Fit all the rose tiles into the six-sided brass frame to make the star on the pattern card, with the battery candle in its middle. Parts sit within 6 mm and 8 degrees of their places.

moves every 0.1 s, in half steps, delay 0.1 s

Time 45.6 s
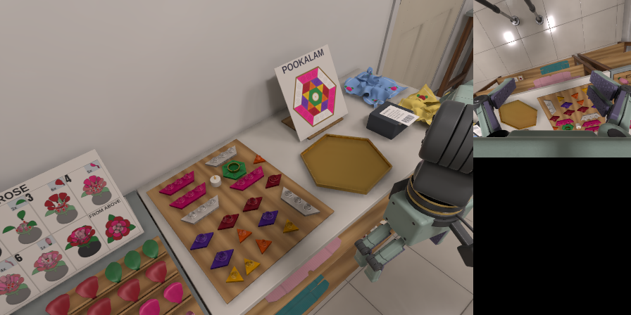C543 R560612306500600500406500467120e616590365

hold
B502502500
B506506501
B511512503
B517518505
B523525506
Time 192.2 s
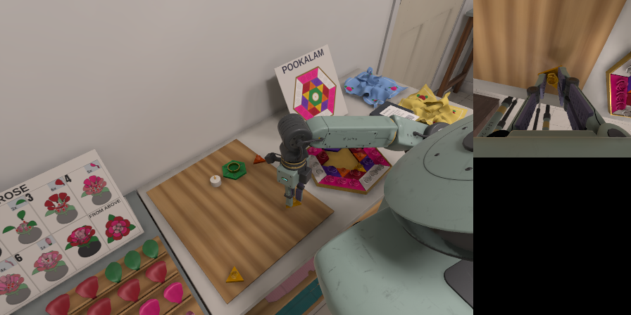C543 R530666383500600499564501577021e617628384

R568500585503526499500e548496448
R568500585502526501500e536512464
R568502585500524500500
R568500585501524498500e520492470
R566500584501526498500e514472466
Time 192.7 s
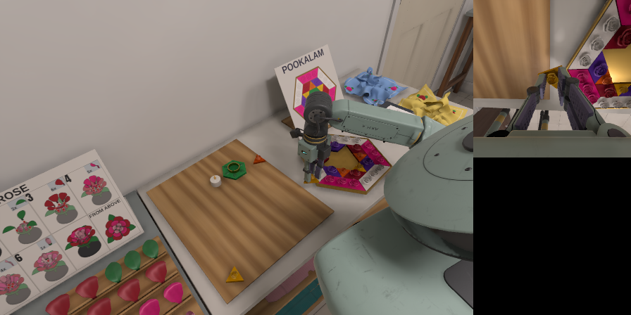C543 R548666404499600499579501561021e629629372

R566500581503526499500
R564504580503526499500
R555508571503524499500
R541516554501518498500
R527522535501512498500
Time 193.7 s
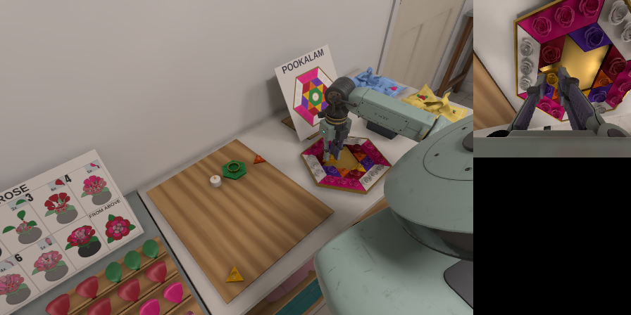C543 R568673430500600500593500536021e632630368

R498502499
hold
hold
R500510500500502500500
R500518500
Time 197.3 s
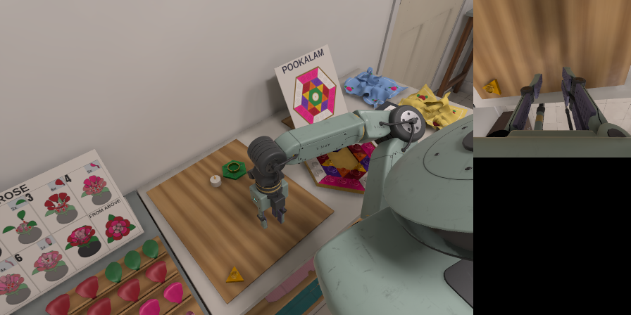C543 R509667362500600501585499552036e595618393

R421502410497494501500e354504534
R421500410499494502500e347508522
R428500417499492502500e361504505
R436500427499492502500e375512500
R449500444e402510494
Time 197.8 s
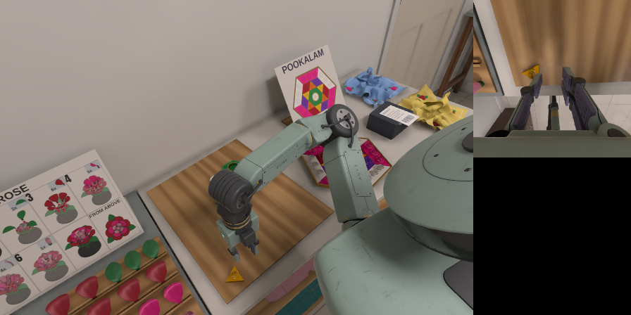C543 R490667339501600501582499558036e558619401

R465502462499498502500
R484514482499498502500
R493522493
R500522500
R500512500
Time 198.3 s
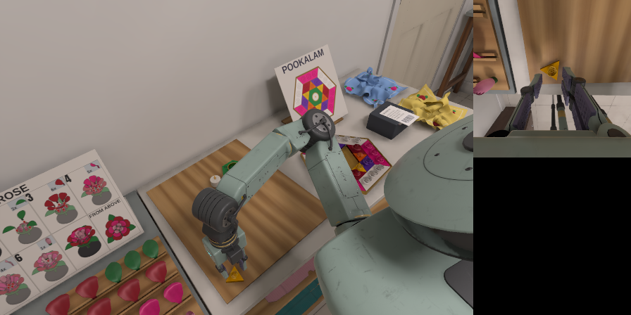C543 R483670332500600500580500559036e543620399

R500504500
hold
hold
R500518500
R500536500
R500540500
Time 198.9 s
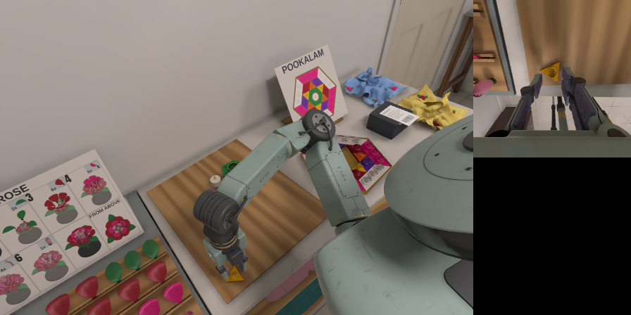C543 R483672332500600500580500559036e543621400

R498530499500498500464
R500516500
R500506500500500500500
R500502500
hold
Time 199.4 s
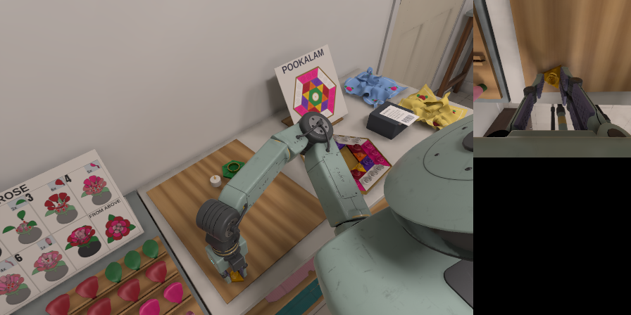C543 R483679332500600500580500560025e542623401

hold
hold
hold
R500490500
R500478500
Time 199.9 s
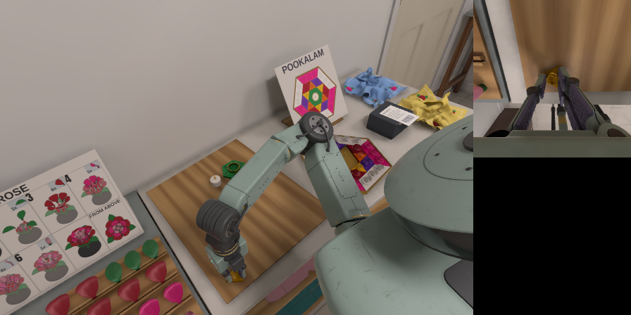C543 R483679332500600500580500560021e542623400

R500462500e502492497
R502454504e505490496
R509456511500508500500e518486498
R520462523500518500500e538486501
R535476538500528500500e560494507
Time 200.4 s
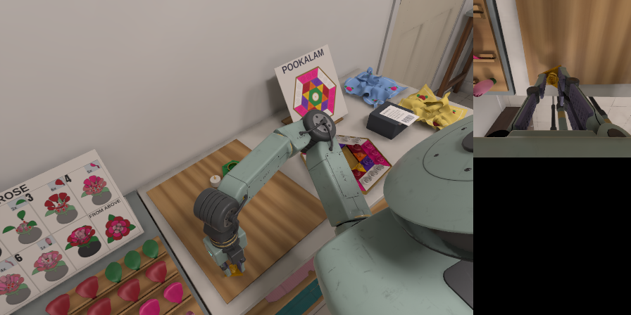C543 R484669333500600500581500558021e544620400

R547484551500536500500
R556494560500540500500
R558498564501540498500
R559500567499540497500
R559500567499540497500e600520495
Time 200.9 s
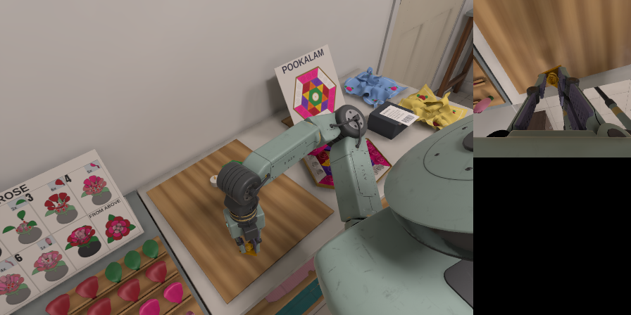C543 R495666345499600500594501534021e566621402

R562500566501540498500e598526491
R562500566501540498500
R560500568501540498500
R559500567501540498500
R560500568501540498500e595502456
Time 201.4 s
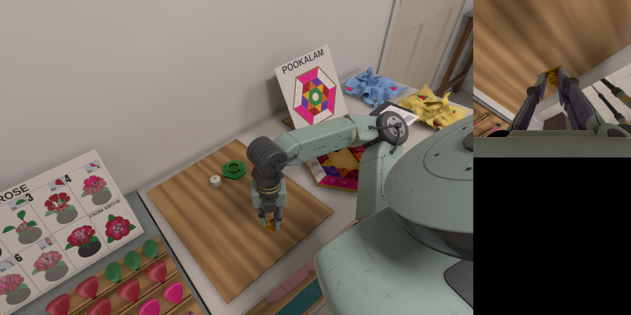C543 R512666364500600499600500495021e592627399

R562500566500540500500e594492443
R562500566501540498500e584494444
R559500567503540499500
R560500568501540498500
R560500568500540500500e560484439
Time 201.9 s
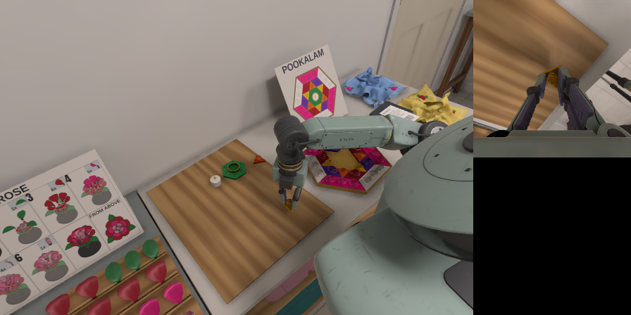C543 R526666379500600499593500463021e615628386

R560500565501540498500e552476438
R560498565503540499500e542488449
R560500568503540499500
R560500568500540500500
R560500565501540498500
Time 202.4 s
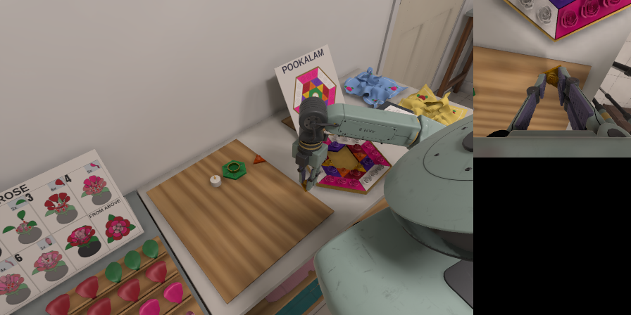C543 R543666399500600500571500430021e627627373

R560500568501540498500
R560500568501540498500
R560500568500540500500
R560500568503540499500e507502490
R560500565503540499500
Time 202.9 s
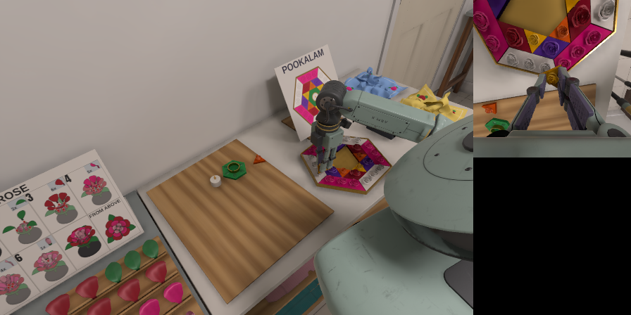C543 R559666416500600499541499409021e632626367

R558500564501540498500
R559500567500540500500
R558500568501540498500
R559500567501540498500
R555502561501540498500
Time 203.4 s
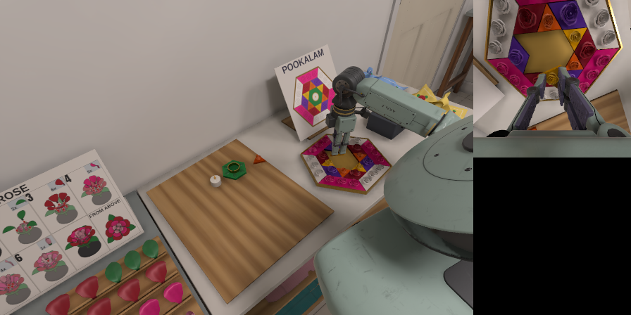C543 R575666433499600499507499400021e632626366

R548508554503538499500
R535514541503530499500
R524522528501520498500
R512528515501510498500
R501528506
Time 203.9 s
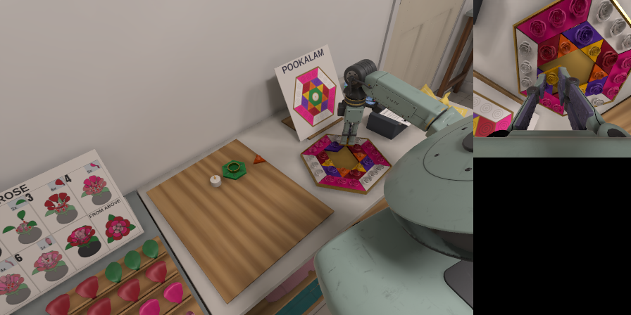C543 R586669446500600500477500403021e630626369

R497520501
R498512499e505516503
Re503510502
R500502500
hold
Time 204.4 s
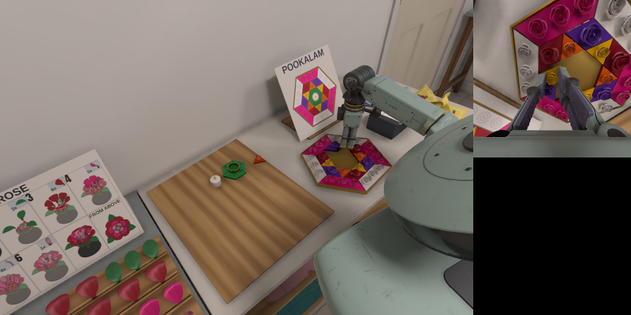C543 R587673446500600500476500403021e631629369

hold
R500508500
R500518500
R500522500
R500520500
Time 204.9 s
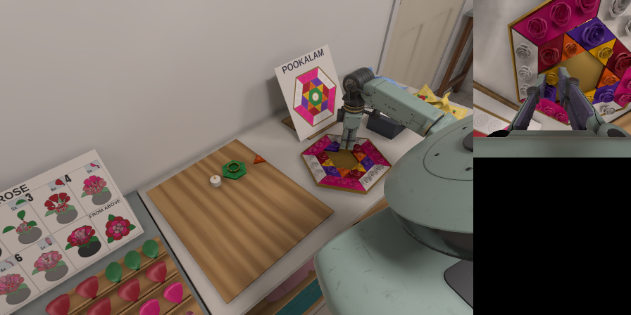C543 R587676446500600500476500403021e631630369

R501514503
R501510503
R501506503
R500504500500500500510
R500502500500500500509
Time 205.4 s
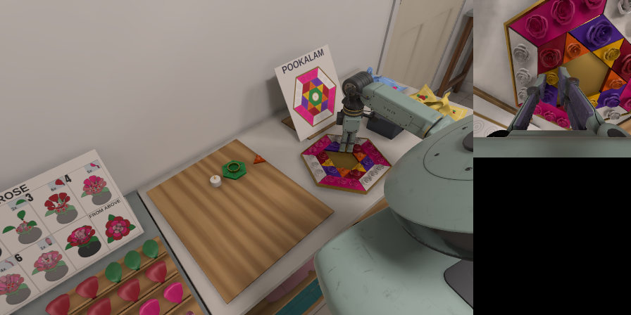C543 R587679447500600500476500403021e632631370

hold
hold
hold
hold
R500478500
R497456501
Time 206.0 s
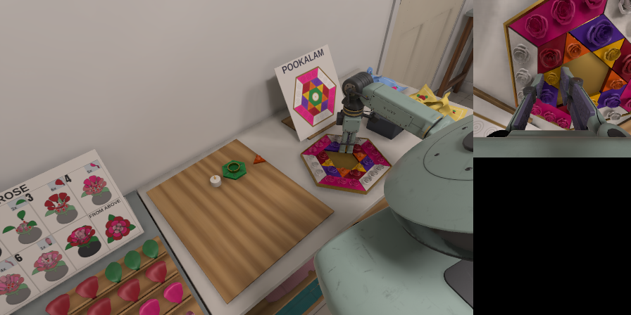C543 R587679447500600500476500403030e632631370

R483448500500496500500
R465454498500490500506
R439468497500484500500
R420480497500482500500
R404492495500480500500
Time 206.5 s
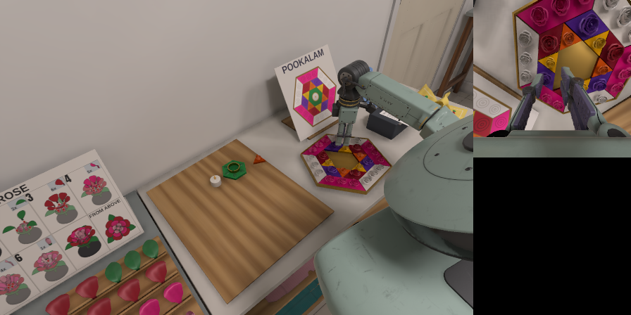C543 R580668446500600500482500402035e628626372

R400498495500478500500
R397500495500478500500
R394500496499480502500
R394500496499480502500e447502546
R397500495500478500500e442504546
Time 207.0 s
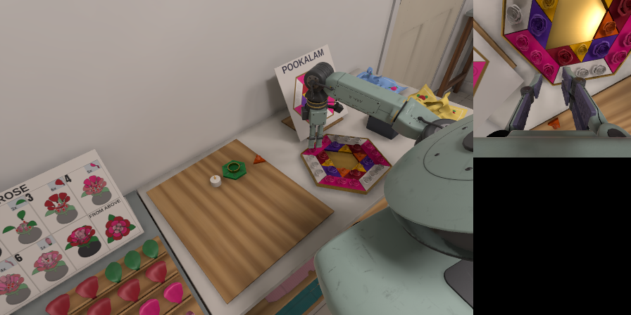C543 R554667445500600500501500400036e616624383

R397500495502478501500
R397500495502480501500
R395500494500480500500
R394500496500478500500
R401500496501478503500
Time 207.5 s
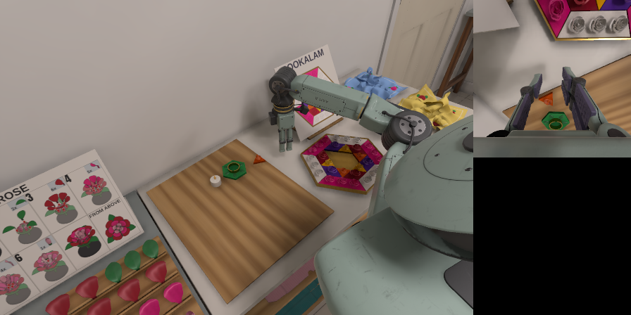C543 R526667444501600500519500402036e599623394

R413500496501480503500
R436502498500484500500
R455504499500488500500
R478512500
R494522501
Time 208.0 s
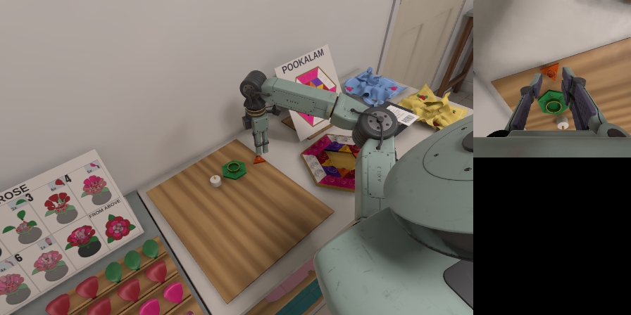C543 R506667443501600499535499406036e583624400

R500522500502500501500
R501512498
hold
hold
hold
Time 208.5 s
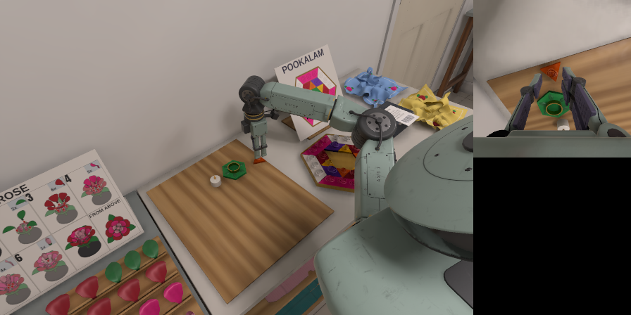C543 R506671443500600500536500407036e584625400

R500518500
R501536498
R501540498
R501530498500500500464
R500516500
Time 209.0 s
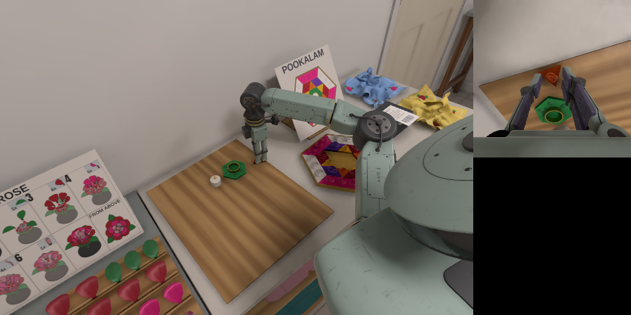C543 R506677443500600500535500406036e585628401

R500508500
hold
hold
hold
hold
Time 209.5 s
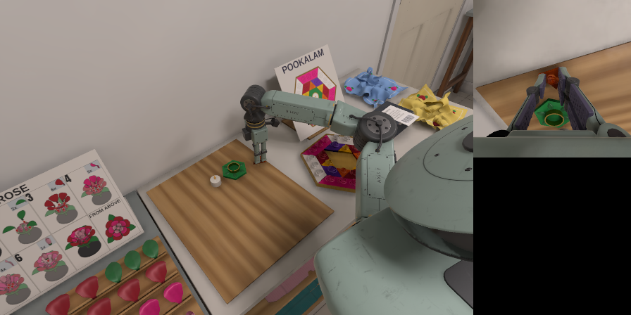C543 R506679443500600500535500406021e585628401

hold
R500490500
R500478500
R500462500e493492500
R502452501500498500500e492486497
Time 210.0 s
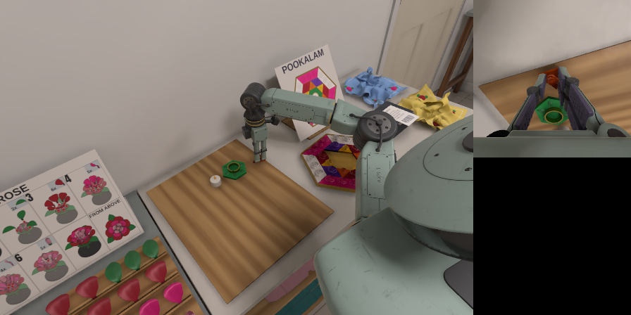C543 R506676443500600500535500406021e585628401

R516456501500494500500
R533464501500492500500
R558476500500486500500
R577484501500480500500
R592492500500478500500
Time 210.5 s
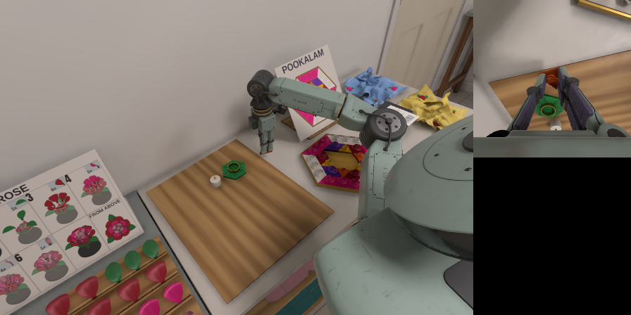C543 R512667443500600500541500409021e589624399

R598498501498480499500
R601500501498480499500
R600500502498478499500
R603500502498478499500
R601500501498478499500e561520464
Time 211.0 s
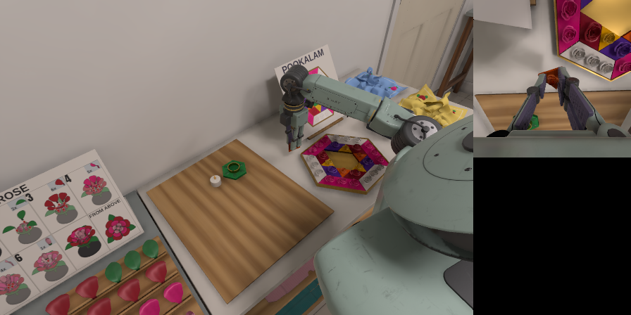C543 R537666443500600500558501419021e608626390

R599500500500478500500e558522464
R601500501500478500500e555504455
R591504501499480497500e544488453
R581508502499480497500e535490459
R561516503500484500500e529506471
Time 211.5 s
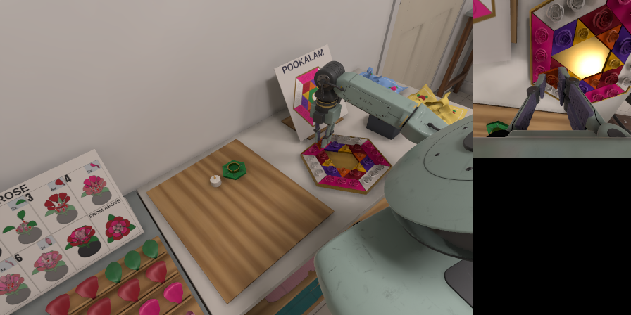C543 R565666443500600500574500433021e622629379

R545522501500490500500e525518481
R522526500
R507528500
R500522500
R498512499
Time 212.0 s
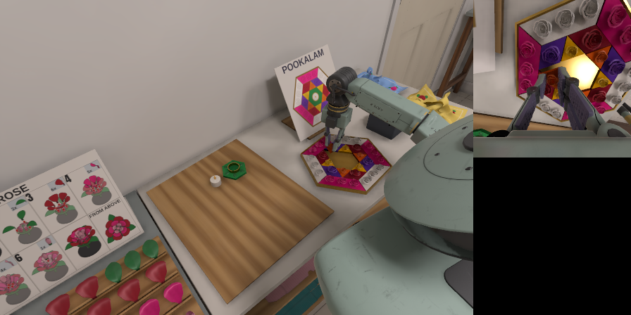C543 R573672444500600500578500438021e628632375

hold
hold
hold
R500510500500498500500
R500518500500496500500
R500522500
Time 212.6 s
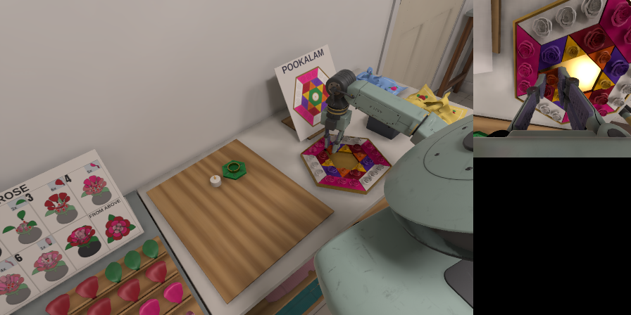C543 R573675443500600500579500438021e628633375

R499520502
R499514502
R498510503
R499506502
R500504500500500500510
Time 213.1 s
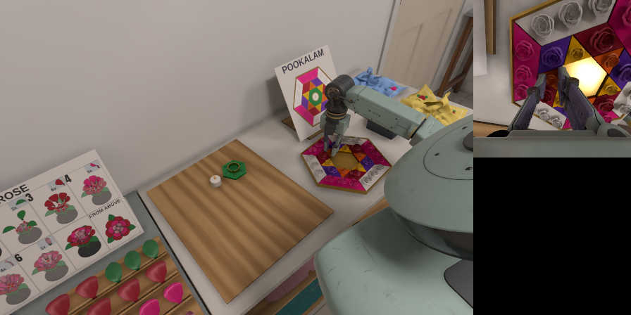C543 R572678444500600500579500439021e628635376

R500502500500500500509
hold
hold
hold
hold
R498476499
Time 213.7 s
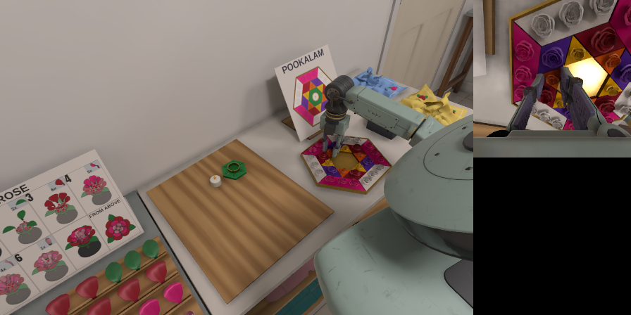C543 R572679444500600500579500439030e628635376

R496454499
R481446497
R460458495500500500527
R432470493
R413480489
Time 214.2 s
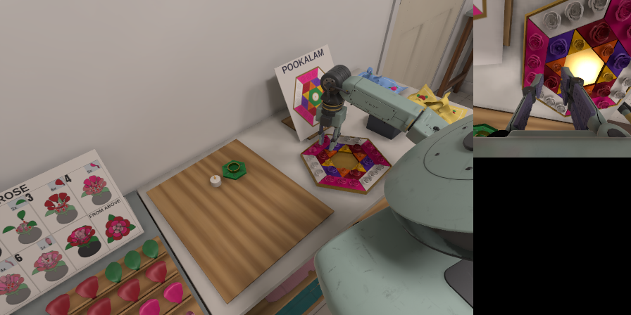C543 R567669443500600500579500439034e625630377

R394490486
R386498486
R384500486
R382500485
R380500484
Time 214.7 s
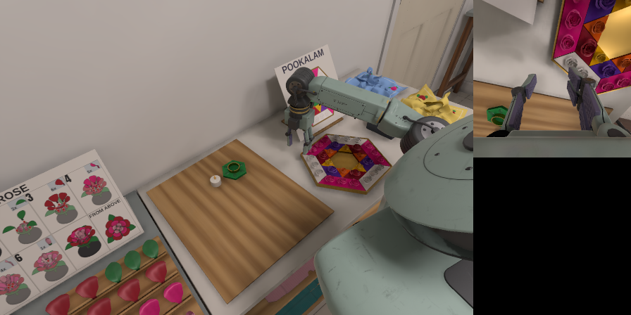C543 R539667440501600500579499439057e612625387

R384500486e424496540
R385500487e421498538
R382500485e416498535
R382500485
R386502486502502501500
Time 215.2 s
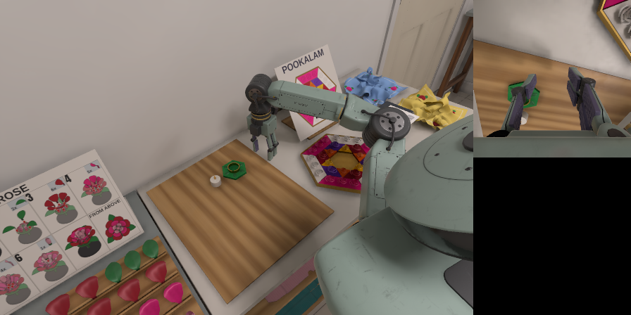C543 R508667436501600499579499439057e590623398

R392500487
R405500486
R426500491
R451502493
R477512499
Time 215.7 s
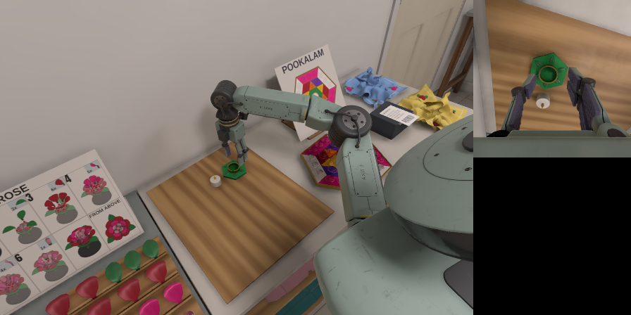C543 R485667433501600500579499438057e568622402

R491522499
R500522500
R502512501
hold
R500502500
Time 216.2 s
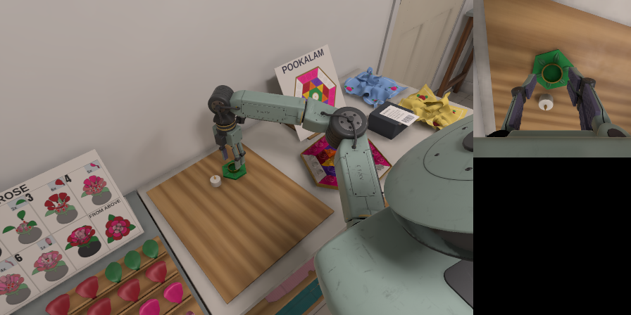C543 R482671433500600500579500438057e566624403

hold
hold
R500518500
R500536500
R500540500
R500530500499500502460
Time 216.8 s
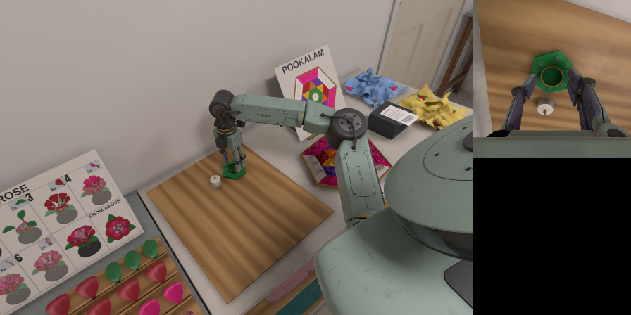C543 R482676433500600500579500438057e567625403

R501516498500500500460
R500508500500500500460
R500502500500500500460
R500500500500500500460
R500500500500500500490
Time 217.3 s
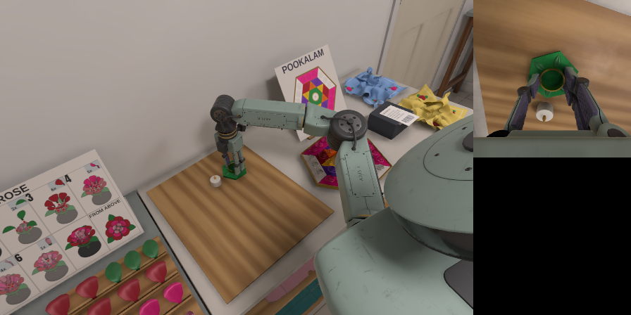C543 R482679432500600500579500438043e567627404

R500500500500500500490
R500500500500500500490
hold
hold
R500490500
R500478500
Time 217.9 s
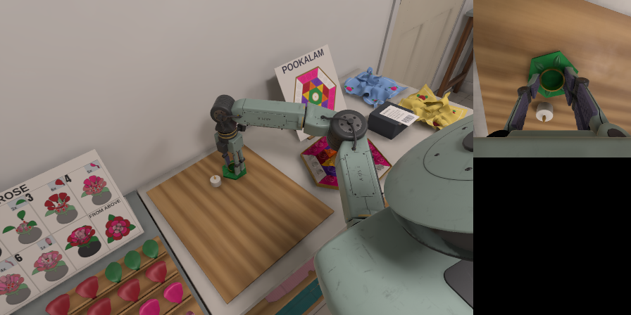C543 R482679432500600500579500438043e567627404

R500462500
R503452499
R517452500
R538462501
R567476502500498500500
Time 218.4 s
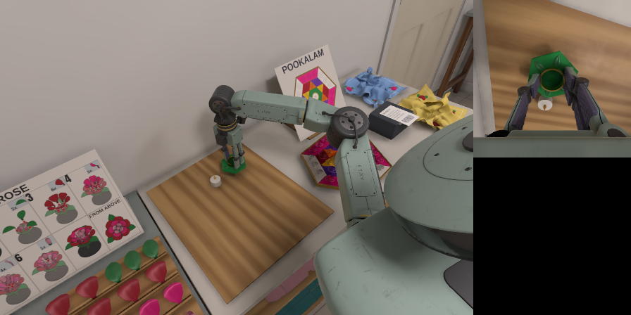C543 R483669432500600500579500438043e568623402

R587484501
R605492499500498500500e594504482
R612498499498498499500
R615500501498498499500
R615500501498496499500
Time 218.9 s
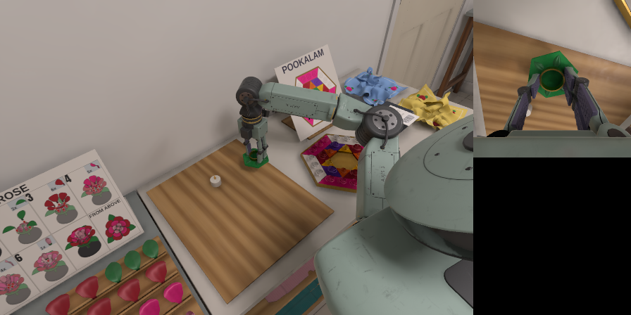C543 R506666432500600501580501439043e588622398

R615500501
R615500501498498499500
R614500500498498499500
R614500500
R616500499498498499500e571522449
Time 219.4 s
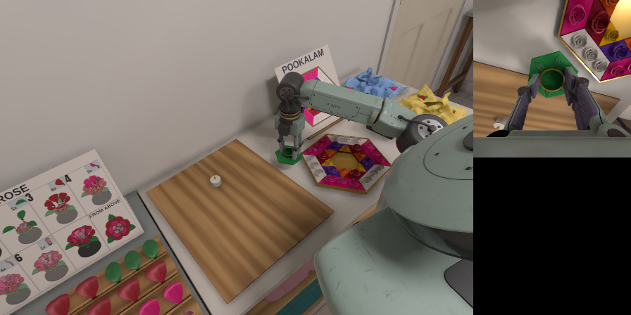C543 R533666433499600500581501441043e611624387

R616500499
R615500501498498499500
R615500501501498498500
R605502501501496498500e545490437
R594508501e537486443
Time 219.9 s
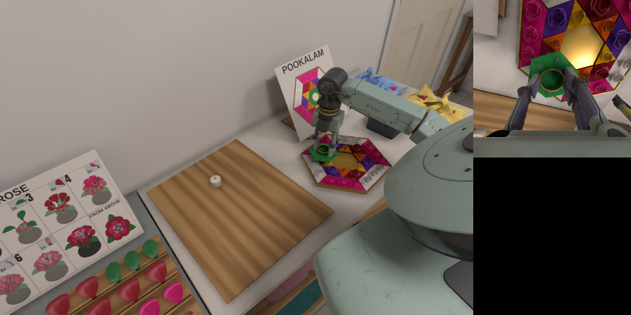C543 R563666433499600500582500443043e629629373

R570514499e527500460
R549522499e521514476
R524528500e512516489
R507528500e507514497
R500522500e503510499
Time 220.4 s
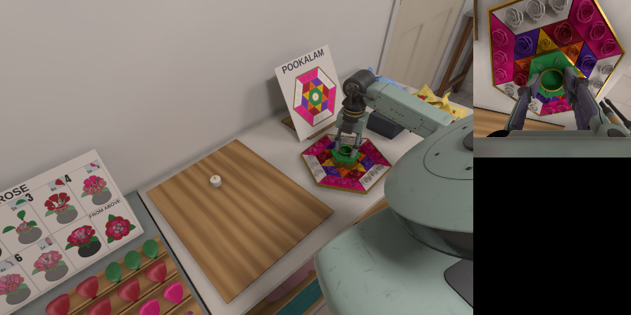C543 R582669433500600500583500444043e636630363

R500510500e501502498
R500504500
hold
R500500500
hold
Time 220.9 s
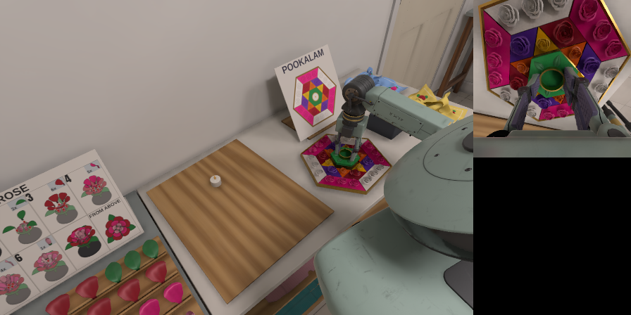C543 R582673433500600500583500444043e636631363

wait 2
R500508500
R500518500
R500522500
R500518500
R500514500
